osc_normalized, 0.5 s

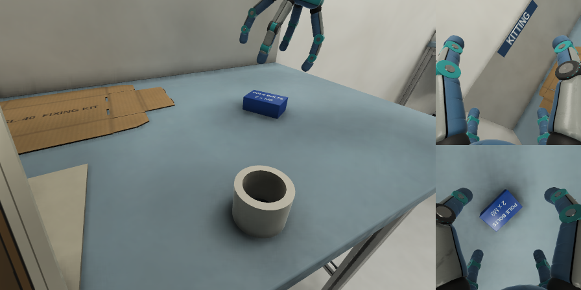R 414 -368 121, 25 12 -96, 41 -91 -1, 112, tips 0 -63 123, 63 0 123, 0 63 123, -63 0 123. L 384 286 462, 76 -64 -7, -65 -76 -8, 126, tips 0 73 123, 73 0 123, 0 -73 123, -73 0 123. Base. Head -35 35. Camera 148 -51 193, 66 -47 -58, -58 -81 0

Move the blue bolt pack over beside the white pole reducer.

[-0.003, -0.008, -0.011, 0.003, 0.019, -0.025, -0.78, 0.000, 0.000, 0.000, 0.000, 0.000, 0.000, 0.000, 0.000, 0.000, 0.000, 0.000, 0.000, 0.000, 0.000, 0.000, 0.000, 0.000, 0.000, -1.00, 0.000, 0.000, 0.000, 0.000, 0.000, 0.000, 0.000, 0.000, 0.000, 0.000, 0.000, 0.000, 0.000, 0.000, 0.000, 0.000, 0.000]
